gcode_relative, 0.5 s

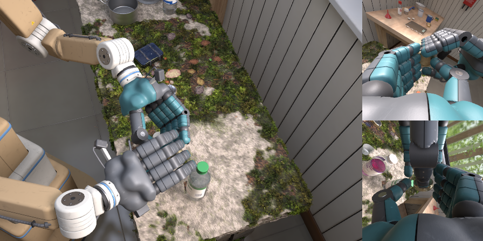R 632 138 309, 32 88 -34, 47 16 87, 62, tips 0 -45 181, 43 43 184, 14 43 184, -14 43 184, -43 43 184. L 613 171 313, 82 -44 -37, -32 -88 34, 24, tips 0 35 181, 43 -15 184, 14 -16 184, -14 -15 184, -43 -15 184. Camera 781 -204 1094, -19 49 -85, 89 45 7

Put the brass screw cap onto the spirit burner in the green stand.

T1 G91 G1 X-17.4 Y-48.4 Z19.2 A0.0 B0.0 C0.0 S80.3
T1 M100 (thumb) 0.0 -8.4 0.0
T1 M100 (index) 0.0 8.3 0.0
T1 M100 (middle) 0.0 6.4 -0.1
T1 M100 (ring) 0.0 8.7 0.0
T1 M100 (little) 0.0 8.3 0.0
T2 G91 G1 X-3.5 Y1.2 Z0.4 A0.0 B0.0 C0.0 S9.5
